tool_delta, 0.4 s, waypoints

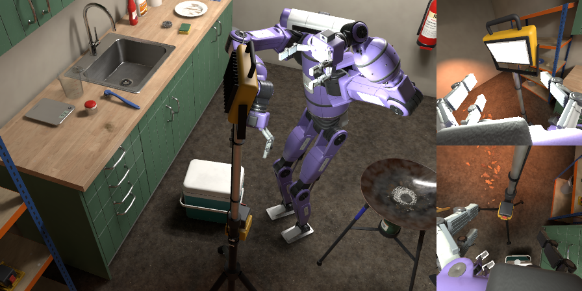R 119 1192 1164, -19 84 -51, -94 -1 34, 128. L 232 748 1087, -82 16 -55, -56 0 83, 128. Camera 2418, 0 70 71, 100 0 0

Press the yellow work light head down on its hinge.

R500501501501499501501 L501501508500498500500
